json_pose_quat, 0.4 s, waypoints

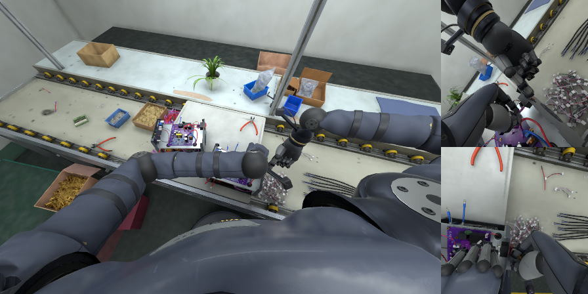R 289 -252 200, -43 72 -54, 24 -49 -84, 0, tips 11 43 122, 19 50 125, 6 44 68, -10 42 60, -21 40 55. L 323 -204 184, 9 9 -99, -69 73 0, 0, tips 16 -37 125, 16 -53 126, 6 -44 74, -10 -40 65, -21 -39 59. Base. Head -13 60. Camera 115 -16 730, 49 -11 -86, -23 -97 0
{"right": {"position": [0.289, -0.252, 0.200], "rotation": [0.457, -0.852, -0.214, 0.137], "gripper": 0.000, "thumb": [0.011, 0.043, 0.122], "index": [0.019, 0.050, 0.125], "middle": [0.006, 0.044, 0.068], "ring": [-0.010, 0.042, 0.060], "little": [-0.021, 0.040, 0.055]}, "left": {"position": [0.323, -0.204, 0.184], "rotation": [0.058, -0.368, 0.928, 0.023], "gripper": 0.000, "thumb": [0.016, -0.037, 0.125], "index": [0.016, -0.053, 0.126], "middle": [0.006, -0.044, 0.074], "ring": [-0.010, -0.040, 0.065], "little": [-0.021, -0.039, 0.059]}, "base": [0.000, 0.000, 0.000], "head": [-0.229, 1.041]}

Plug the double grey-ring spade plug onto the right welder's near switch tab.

{"right": {"rotation": [0.458, -0.850, -0.221, 0.136], "thumb": [0.014, 0.044, 0.122], "index": [0.019, 0.051, 0.126], "middle": [0.006, 0.044, 0.067], "little": [-0.021, 0.040, 0.054]}, "left": {"position": [0.322, -0.203, 0.184], "rotation": [0.058, -0.369, 0.927, 0.022], "thumb": [0.016, -0.048, 0.122], "index": [0.018, -0.045, 0.123], "middle": [0.006, -0.044, 0.068], "ring": [-0.010, -0.040, 0.061], "little": [-0.020, -0.040, 0.055]}}
